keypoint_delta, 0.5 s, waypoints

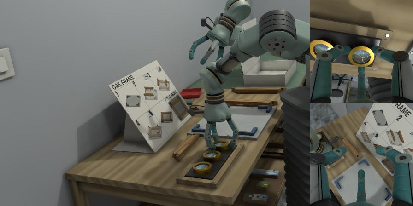R 135 286 1411, -66 72 -20, -4 24 97, 73, tips 0 -45 147, 39 22 146, -38 22 147. L 151 542 1235, 0 100 0, -18 0 98, 56, tips 0 35 147, 30 -18 147, -33 -18 147. Base. Camera 571, -4 29 96, 99 14 0

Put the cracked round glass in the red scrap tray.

R500500500501499496500501504t500500500i500501500m500500500 L500499500498500510502500490t500506500i506498500m497498500 B500500500
